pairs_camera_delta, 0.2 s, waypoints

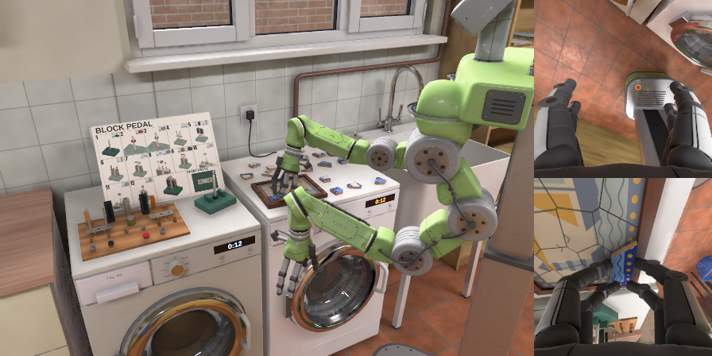R 52 57 1534, -26 95 19, 42 28 -86, 27, tips 18 -21 147, 18 22 147, -18 12 144, -18 -12 144. L 92 296 1213, 1 90 43, 55 -37 75, 126, tips 18 74 147, 18 -74 147, -18 -74 147, -18 74 147. Base. Camera 1603, -1 -90 -43

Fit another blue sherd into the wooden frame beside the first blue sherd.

R: position x=+0 y=+1 z=-2 grip=-14 thumb thumb_x=+0 thumb_y=+0 thumb_z=-1 index index_x=+0 index_y=-1 index_z=-1 middle middle_x=+0 middle_y=+0 middle_z=+0 ring ring_x=+0 ring_y=+0 ring_z=+0 | L: position x=+0 y=+0 z=+0 | base forward=+0 left=-1 turn_left=+0.0
